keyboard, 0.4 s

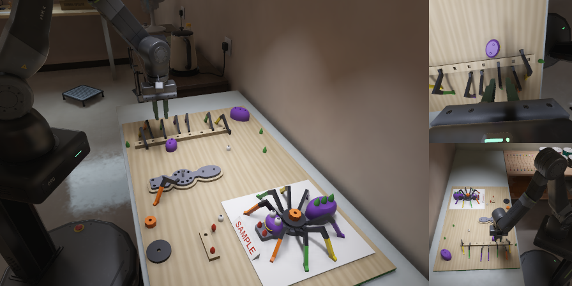R -175 491 862, 0 100 0, -95 0 -31, 21. Base. Camera 1399, 1 57 82, 100 -2 0

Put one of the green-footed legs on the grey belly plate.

> a1 w8 q2
